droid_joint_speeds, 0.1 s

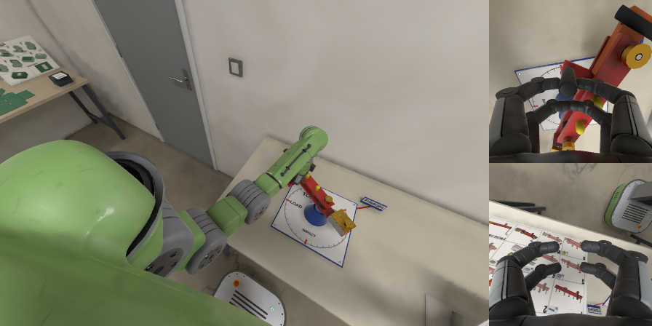R joints 74 -2 86 21 131 133 -50, 215 -648 243, 0 0 -100, -30 95 0, 28, tips 18 -22 130, 18 22 130, -18 22 130, -18 -22 130. L joints -15 19 40 44 46 -128 -131, 593 58 171, 1 0 -100, 98 -21 1, 17, tips 18 12 131, 18 -20 130, -18 -5 129, -18 5 129. Torso joints 815. Base. Camera 100 37 854, 52 31 -79, 51 -86 0

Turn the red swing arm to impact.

[0.00, 0.01, -0.01, 0.00, 0.00, 0.00, 0.01, 0.77, 0.000, 0.000, 0.000, 0.000, 0.000, 0.000, 0.000, 0.000, 0.000, 0.000, 0.000, 0.000, -0.06, -0.49, 0.48, 0.07, 0.17, -0.25, 0.93, 0.99, 0.000, 0.000, 0.000, 0.000, 0.000, 0.000, 0.000, 0.000, 0.000, 0.000, 0.000, 0.000, 0.000, 0.000, 0.000, 0.00]
